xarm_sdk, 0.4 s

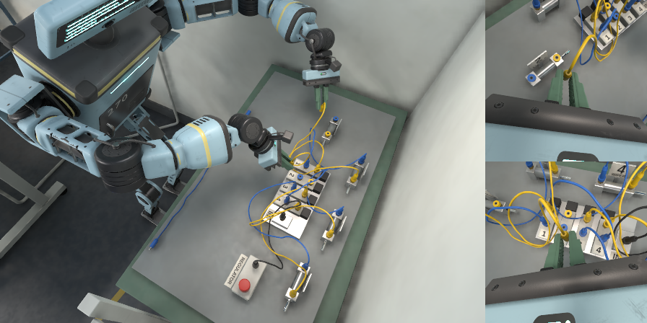R 677 44 146, 57 26 -78, 46 -89 4, 11. L 676 310 143, 39 -47 -79, -79 -62 -2, 11. Base. Camera 798 -427 939, -27 44 -86, 87 49 -1
right.set_servo_cartesian([676.8, 44.1, 145.8, 176.7, -38.9, 29.3])
right.set_gripper_position(83)
left.set_servo_cartesian([675.8, 309.6, 143.3, -178.4, -37.5, -52.9])
left.set_gripper_position(88)
base.move(0.0, 0.0, 0.0)

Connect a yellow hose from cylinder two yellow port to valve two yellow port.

right.set_servo_cartesian([697.7, 61.1, 123.3, 178.9, -42.8, 25.9])
right.set_gripper_position(3)
left.set_servo_cartesian([685.4, 311.2, 123.4, -180.1, -42.9, -49.8])
left.set_gripper_position(3)
base.move(0.2, 0.2, 0.0)
